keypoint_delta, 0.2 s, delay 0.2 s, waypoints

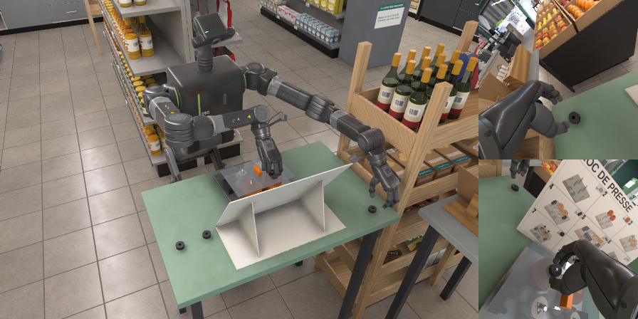R 115 895 1041, -1 100 0, 42 0 -91, 28, tips 15 25 124, 24 68 125, 6 68 125, -10 40 66, -21 39 60. L 491 925 920, 0 100 0, -57 0 82, 45, tips 15 -17 124, 23 -76 126, 6 -77 126, -10 -40 66, -22 -39 60. Base. Camera 992, -1 63 78, 100 1 0

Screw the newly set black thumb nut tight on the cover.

R500501501509500481497500517t502513497i499492498m500492498r500500498l500500498 L501500501502500495497500503t500500500m500500500r500500500l500500499 B500499500
